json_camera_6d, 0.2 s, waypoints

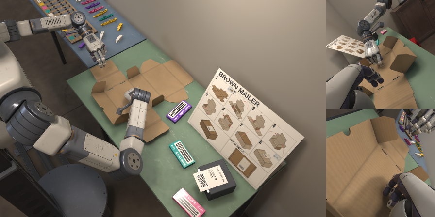R -139 -14 1427, 14 48 87, -58 -67 46, 27, tips 16 18 106, 16 76 107, 6 44 74, -10 40 66, -21 39 59. L -328 -235 1478, 18 74 65, -61 -44 67, 70, tips 15 -4 124, 23 -89 126, 6 -90 125, -10 -40 66, -21 -39 59. Base. Camera 1927, 0 -59 -81
{"right": {"position": [-0.139, -0.014, 1.427], "rotation": [-0.805, 0.566, -0.178, -0.576, -0.673, 0.464], "gripper": 0.027, "thumb": [0.016, 0.018, 0.106], "index": [0.016, 0.076, 0.107], "middle": [0.006, 0.044, 0.074], "ring": [-0.010, 0.040, 0.066], "little": [-0.021, 0.039, 0.059]}, "left": {"position": [-0.328, -0.235, 1.478], "rotation": [-0.776, 0.509, -0.373, -0.605, -0.435, 0.667], "gripper": 0.070, "thumb": [0.015, -0.004, 0.124], "index": [0.023, -0.089, 0.126], "middle": [0.006, -0.090, 0.125], "ring": [-0.010, -0.040, 0.066], "little": [-0.021, -0.039, 0.059]}, "base": [0.000, 0.000, 0.000]}

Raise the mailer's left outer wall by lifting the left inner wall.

{"right": {"position": [-0.139, 0.001, 1.436], "rotation": [-0.801, 0.566, -0.193, -0.579, -0.655, 0.486], "gripper": 0.028, "thumb": [0.018, 0.017, 0.107], "index": [0.017, 0.076, 0.111], "middle": [0.006, 0.044, 0.074], "ring": [-0.010, 0.040, 0.067], "little": [-0.021, 0.039, 0.059]}, "left": {"position": [-0.332, -0.243, 1.516], "rotation": [-0.808, 0.478, -0.344, -0.536, -0.355, 0.766], "gripper": 0.070, "thumb": [0.015, -0.005, 0.124], "index": [0.023, -0.089, 0.126], "middle": [0.006, -0.090, 0.125], "ring": [-0.010, -0.041, 0.066], "little": [-0.021, -0.039, 0.059]}, "base": [0.000, 0.000, 0.000]}
